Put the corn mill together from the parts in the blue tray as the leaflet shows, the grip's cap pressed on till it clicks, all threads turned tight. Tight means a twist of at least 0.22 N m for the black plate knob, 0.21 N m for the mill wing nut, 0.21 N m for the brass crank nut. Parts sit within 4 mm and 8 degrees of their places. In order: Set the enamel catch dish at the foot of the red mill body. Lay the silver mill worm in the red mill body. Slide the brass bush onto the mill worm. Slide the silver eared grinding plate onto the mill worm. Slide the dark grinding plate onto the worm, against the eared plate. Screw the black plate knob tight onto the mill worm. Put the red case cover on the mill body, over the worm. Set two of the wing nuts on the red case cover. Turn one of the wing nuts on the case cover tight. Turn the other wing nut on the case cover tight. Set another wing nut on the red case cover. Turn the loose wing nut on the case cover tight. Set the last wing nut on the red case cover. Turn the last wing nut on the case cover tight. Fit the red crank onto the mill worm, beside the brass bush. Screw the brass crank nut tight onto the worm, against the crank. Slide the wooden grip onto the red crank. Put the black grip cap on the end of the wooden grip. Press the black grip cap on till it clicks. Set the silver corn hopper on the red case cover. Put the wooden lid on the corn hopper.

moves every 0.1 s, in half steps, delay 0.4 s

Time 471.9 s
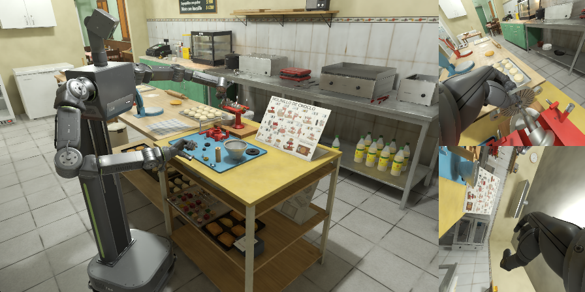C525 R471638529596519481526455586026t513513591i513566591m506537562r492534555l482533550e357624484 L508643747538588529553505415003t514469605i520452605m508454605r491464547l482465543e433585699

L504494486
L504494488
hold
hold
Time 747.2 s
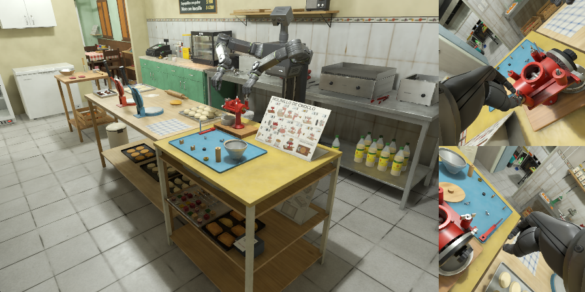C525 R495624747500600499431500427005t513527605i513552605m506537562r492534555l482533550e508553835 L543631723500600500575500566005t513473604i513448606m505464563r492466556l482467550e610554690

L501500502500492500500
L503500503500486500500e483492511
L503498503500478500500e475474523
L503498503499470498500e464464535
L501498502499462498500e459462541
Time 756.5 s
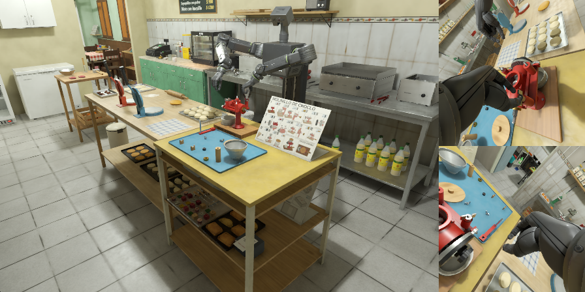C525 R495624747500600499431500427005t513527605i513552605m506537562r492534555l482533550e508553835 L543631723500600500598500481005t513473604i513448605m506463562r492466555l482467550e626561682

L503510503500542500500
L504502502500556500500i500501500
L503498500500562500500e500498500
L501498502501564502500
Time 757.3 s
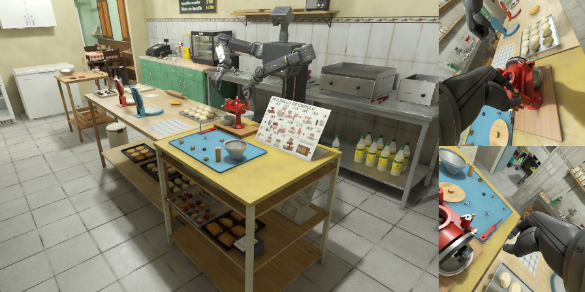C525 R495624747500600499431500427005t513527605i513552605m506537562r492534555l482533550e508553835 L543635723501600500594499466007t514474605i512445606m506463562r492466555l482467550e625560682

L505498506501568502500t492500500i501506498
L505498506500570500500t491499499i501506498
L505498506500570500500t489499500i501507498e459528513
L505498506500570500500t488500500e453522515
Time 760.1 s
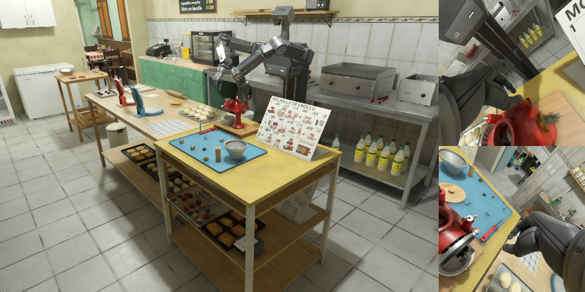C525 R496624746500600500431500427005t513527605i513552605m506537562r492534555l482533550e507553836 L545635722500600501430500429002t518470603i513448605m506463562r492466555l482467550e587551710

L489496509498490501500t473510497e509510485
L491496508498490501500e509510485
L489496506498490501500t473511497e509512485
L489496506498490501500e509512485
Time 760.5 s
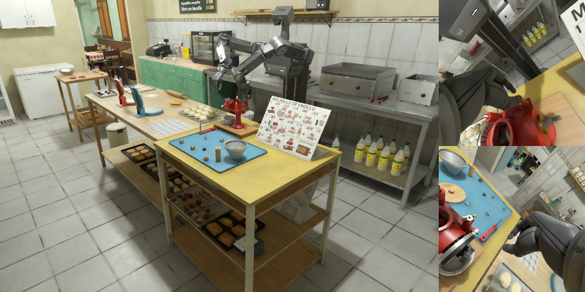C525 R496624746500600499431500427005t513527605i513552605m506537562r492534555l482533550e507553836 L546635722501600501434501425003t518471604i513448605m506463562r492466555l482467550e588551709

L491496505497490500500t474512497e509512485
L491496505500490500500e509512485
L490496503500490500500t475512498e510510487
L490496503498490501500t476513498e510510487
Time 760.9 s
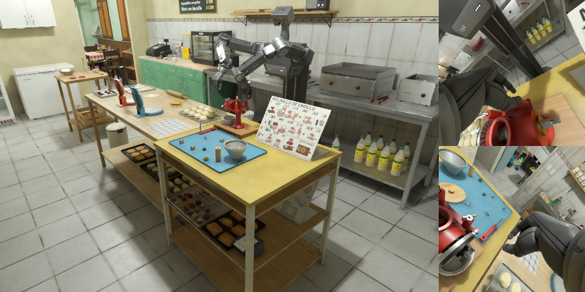C525 R496624746500600499431500427005t513527605i513552605m506537562r492534555l482533550e507553836 L546635722500600501439501421003t516472604i513448605m506463562r492466555l482467550e590553705

L491496502498490501500e511510486
L491496502498490501500e513508487
L493494501498488501500t478514498e511510486
L493486501498486501500t479514498
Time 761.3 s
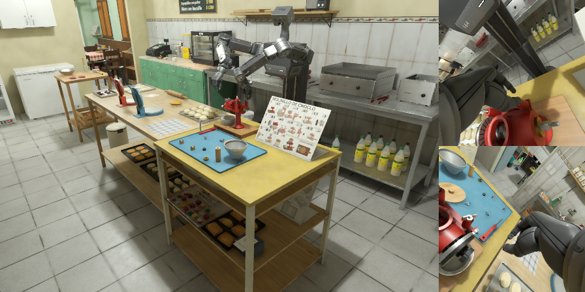C525 R496624746500600499431500427005t513527605i513552605m506537562r492534555l482533550e507553835 L546635722501600501444502417004t514472604i513448605m506463562r492466555l482467550e592554703

L491472502498482501500e520502481
L491458502498478501500t481513498e529498476
L493444504498474501500e535494474
L503448503497474500500t506494500e537494475
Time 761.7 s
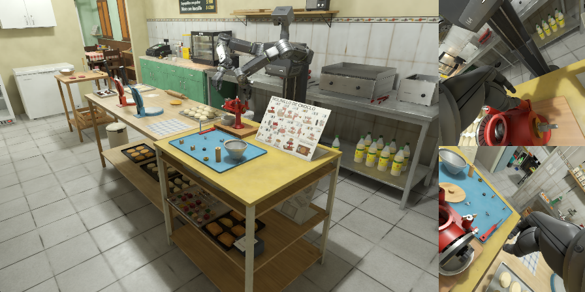C525 R496624747500600499431500427005t513527605i513552605m506537562r492534555l482533550e507553835 L546635722501600501450502413004t512473604i513448605m506463562r492466555l482467550e595555700

L507456502500478500500t515489501e529496482
L507470499500486500500t515489501e517502489
Lt511493500
Lt506497500
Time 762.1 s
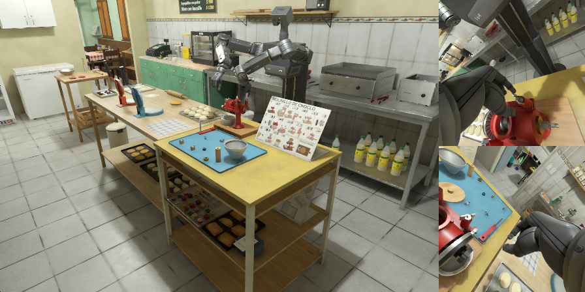C525 R495624747501600499431500427005t513527605i513552605m506537562r492534555l482533550e507553835 L544629722500600501461501408018t493486603i513448605m506463562r492466555l482467550e599555696

hold
hold
hold
hold
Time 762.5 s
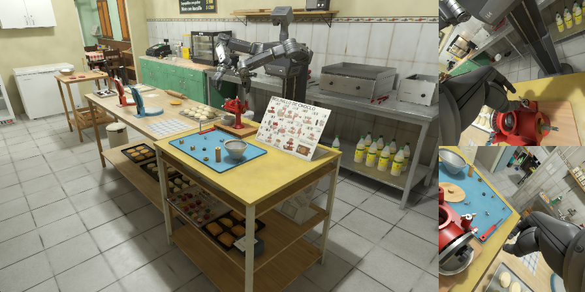C525 R496624747500600499431500427005t513527605i513552605m506537562r492534555l482533550e508553836 L545623722500600501470500405007t509475604i513448605m506463562r492466555l482467550e604554693

hold
hold
L504500499
hold
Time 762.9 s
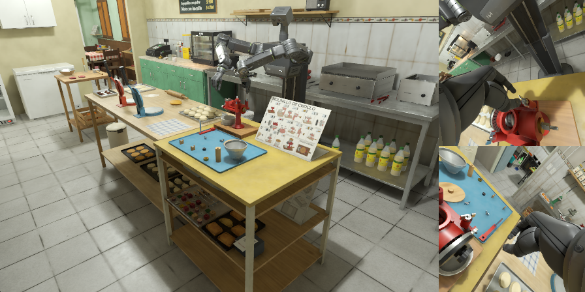C525 R495624747500600499431500427005t513527605i513552605m506537562r492534555l482533550e508553836 L545624722500600501470501405006t512474604i513448605m506463562r492466555l482467550e604554693

hold
L504498502
hold
hold
hold
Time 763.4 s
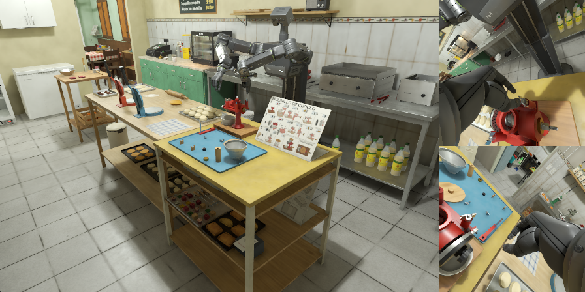C525 R495624747500600499431500427005t513527605i513552605m506537562r492534555l482533550e508553835 L545624722500600501470501405006t512474604i513448605m506463562r492466555l482467550e604554693

B499501495
B498502487
B497504477
B496506468
B494508459
B493509451
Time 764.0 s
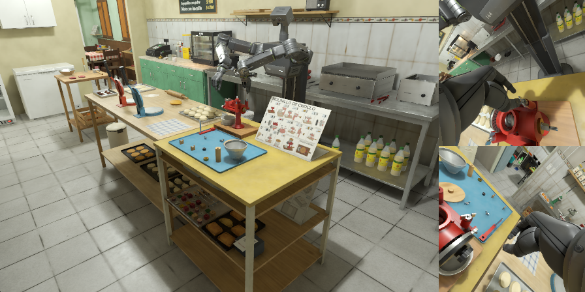C525 R495624747500600499431500428005t513527605i513552605m506537562r492534555l482533550e508553836 L545624722500600501470501405006t512474604i513448605m506463562r492466555l482467550e604554693

B493510444
B492511437
B491513432
B491514427
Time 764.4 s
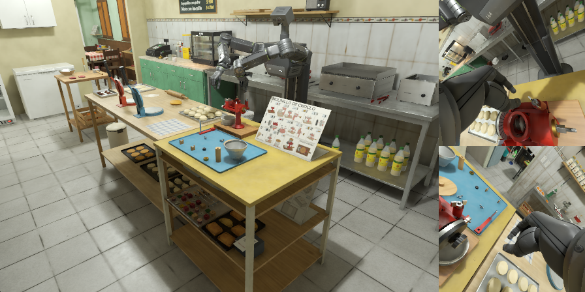C525 R493624759500600499424500434005t513527605i513552605m506537562r492534555l482533550e514553846 L540624729500600501461501408006t512474604i513448605m506463562r492466555l482467550e596554695

B490514423
B490514421
B490515420
B490515420
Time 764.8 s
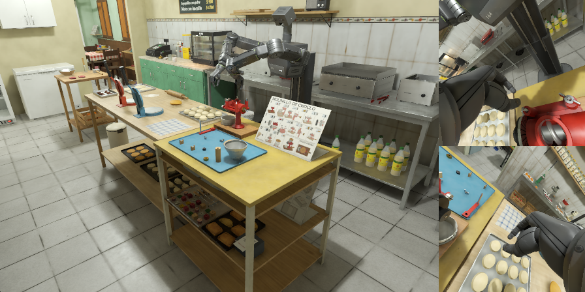C525 R492624786500600499412500452005t513527605i513552605m506537562r492534555l482533550e534553869 L532624747500600500442501418006t512474604i513448605m506463562r492466555l482467550e577554703

B489514421
B490514423
B491514426
B491513430
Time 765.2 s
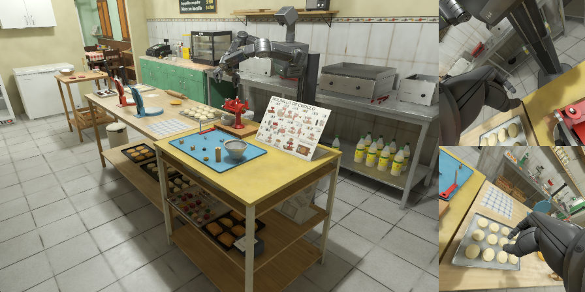C525 R498624817500600499403500475005t513527605i513552605m506537562r492534555l482533550e559553887 L527623769501600500424501435006t512474604i513448605m506463562r492466555l482467550e560554715

B491512436
B492510442
B494509449
B495508458
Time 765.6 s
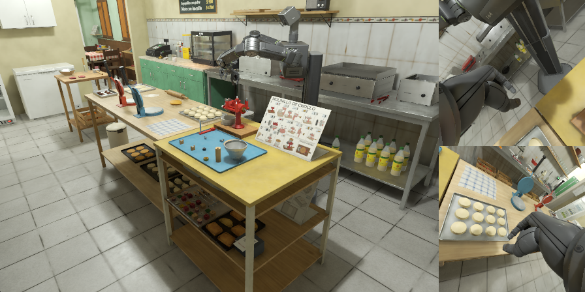C525 R509624840500600499400500495005t513527605i513552605m506537562r492534555l482533550e579553896 L528623788501600500412500452006t512474604i513448605m506463562r492466555l482467550e550554726

B495506466
B496504475
B498503485
B499501494
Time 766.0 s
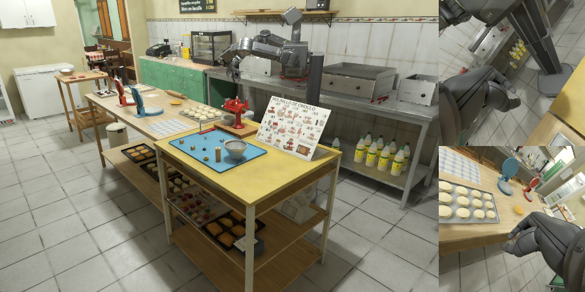C525 R522624859500600499401500513005t513527605i513552605m506537562r492534555l482533550e601553901 L531623804501600500405501468006t512474604i513448605m506463562r492466555l482467550e542554740

hold
hold
hold
hold
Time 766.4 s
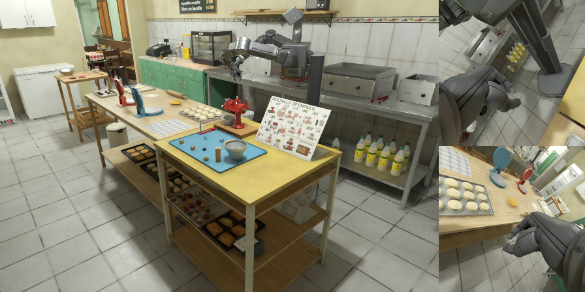C525 R529624867499600499402500521005t513527605i513552605m506537562r492534555l482533550e611553902 L534623811500600500403500476006t512474604i513448605m506463562r492466555l482467550e540554746

R504500497 L504500497
R504510497e496512499 L504510497e499514504
R502526498e496528499 L502526498e499530504
R502542500e496544499 L502544500e499546504
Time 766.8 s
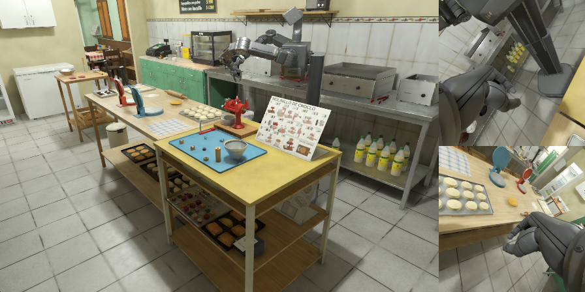C525 R529624867500600499402500521005t513527605i513552605m506537562r492534555l482533550e611553902 L533624811501600500403501476006t512474604i513448605m506463562r492466555l482467550e540554746

R500552500e496552499 L502552500e499554504
R502550500e498552498 L502550500e499554504
R502536498e500544498 L502536498e500544502
Re500524498
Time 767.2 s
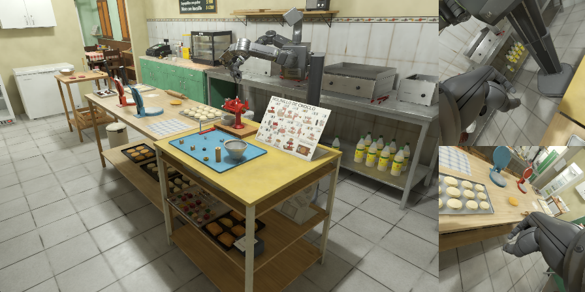C525 R529627867500600499402500521005t513527605i513552605m506537562r492534555l482533550e611554902 L534626811501600500403501476006t512474604i513448605m506463562r492466555l482467550e540555746

hold
hold
hold
L502500500
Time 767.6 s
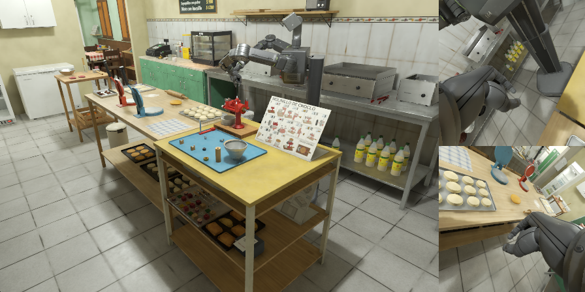C525 R529635867500600499402500521005t513527605i513552605m506537562r492534555l482533550e611563902 L533634811501600500403501476006t512474604i513448605m506463562r492466555l482467550e540564746

R502500500
hold
L495500495498496502500
L477504483495482505500
L447508465490460512500e498510468
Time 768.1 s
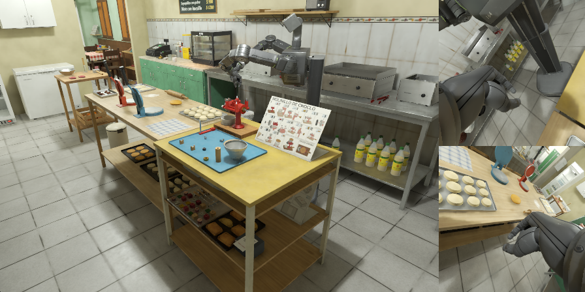C525 R529635867500600499402500521005t513527605i513552605m506537562r492534555l482533550e611564902 L533634811501600500403501476006t512474604i513448605m506463562r492466555l482467550e540565746

L411514442484432516500e496516446
L379520412481406521500e499522421
L354524379477382523500e504528402
L337528343477360523500e514532385
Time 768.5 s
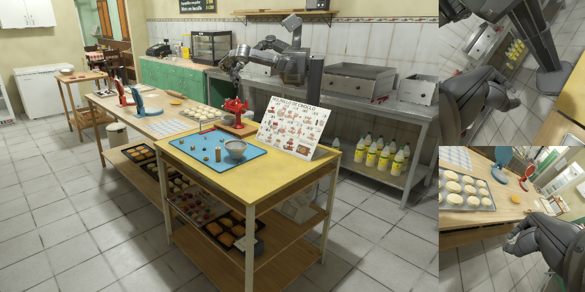C525 R529635867500600499402500521005t513527605i513552605m506537562r492534555l482533550e611564902 L530635809498600497406497467006t512474604i513448605m506463562r492466555l482467550e540565744

L331530308481340523500e525534373
L335532273487328522500e538534367
L351532244495322521500e550538366
L372532225505324522500e560546368
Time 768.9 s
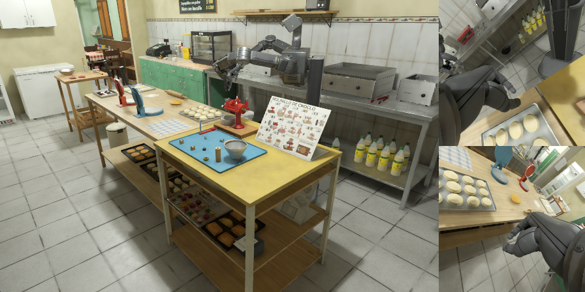C525 R529635867500600499402500521005t513527605i513552605m506537562r492534555l482533550e611564902 L507639791493598481443481420006t512474604i513448605m506463562r492466555l482467550e540569729

L401532215511332523500
L432530219516344524500
L461524237518362526500
L485520266518382526500
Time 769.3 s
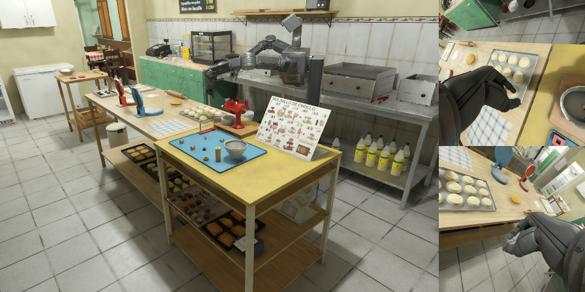C525 R529635866500600499402500521005t513527605i513552605m506537562r492534555l482533550e611564902 L481644751506597476538475411006t512474604i513448605m506463562r492466555l482467550e548575706

L501514306516406524500
L510510353513430518500
L511506406508456513500
L509502450
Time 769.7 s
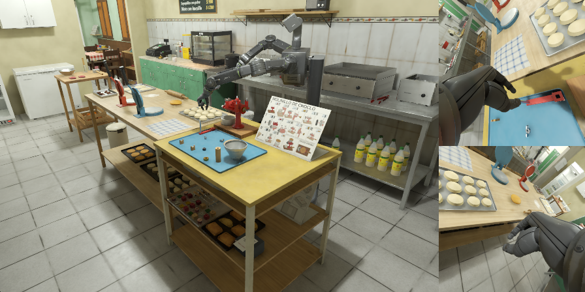C525 R529635866500600499402500521005t513527605i513552605m506537562r492534555l482533550e611564902 L472649712509599490591488460006t512474604i513448605m506463562r492466555l482467550e557580692

hold
hold
L502496502500498500500
hold
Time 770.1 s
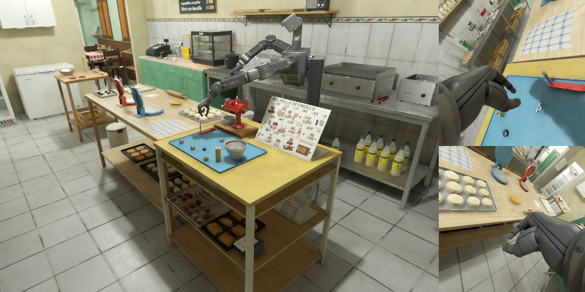C525 R529635866500600499402500521005t513527605i513552605m506537562r492534555l482533550e611564902 L472651689501600500600499497006t512474604i513448605m506463562r492466555l482467550e566584684

hold
L504508501t500505500i499494500
L504524501
Re498500498 L505550503e485520510
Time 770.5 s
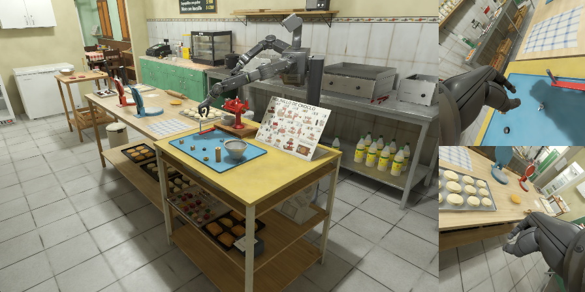C525 R529635866500600499402500521005t513527605i513552605m506537562r492534555l482533550e611564902 L472651687500600500600500500006t512474604i513448605m506463562r492466555l482467550e567584683

L505572503e480530519
L503588504500500502500
L503592506
L505576503
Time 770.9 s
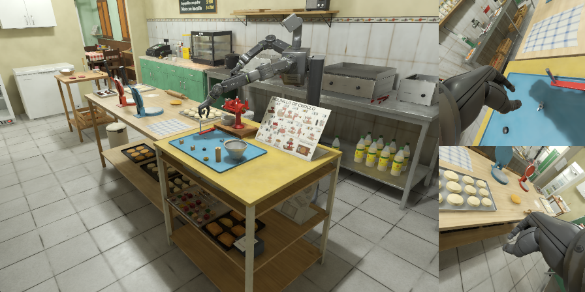C525 R529635866500600499402500521005t513527605i513552605m506537562r492534555l482533550e611564902 L472654688500600500600500500012t512478604i513443605m506463562r492466555l482467550e566585683

L505554503
L504528501
hold
hold
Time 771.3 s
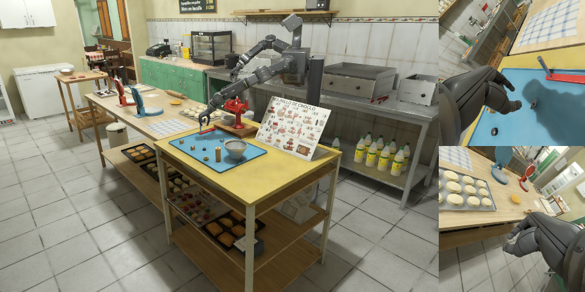C525 R529635866500600499402500521005t513527605i513552605m506537562r492534555l482533550e611563902 L472670688500600501600500499013t512479604i512442605m506463562r492466555l482467550e562591687

hold
hold
hold
L503496504
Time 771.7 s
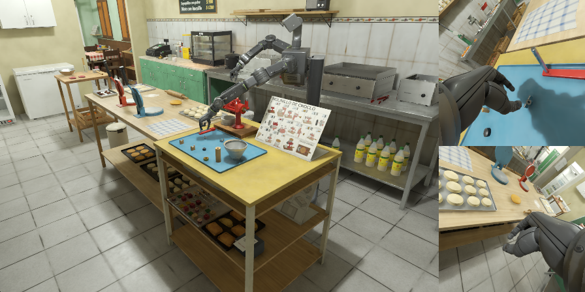C525 R529635866500600499402500521005t513527605i513552605m506537562r492534555l482533550e611563902 L472673688500600500600500500013t512479604i512442605m506463562r492466555l482467550e561593688

L503496508
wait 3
L504498501
L504506499498498500500
L506516499498496500500
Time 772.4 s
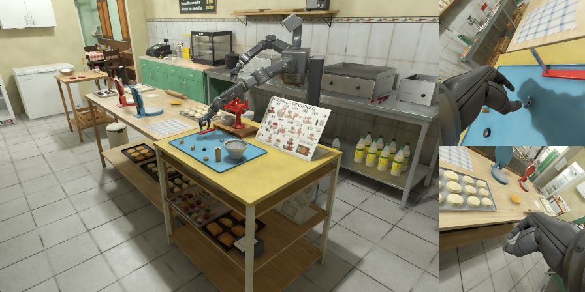C525 R529635866500600499402500521005t513527605i513552605m506537562r492534555l482533550e611563902 L472673689500600500600500500013t512479604i512442605m506463562r492466555l482467550e561593689

L506534499498496500500
L506550499500494500500
L504556499
L504552499
L504542499
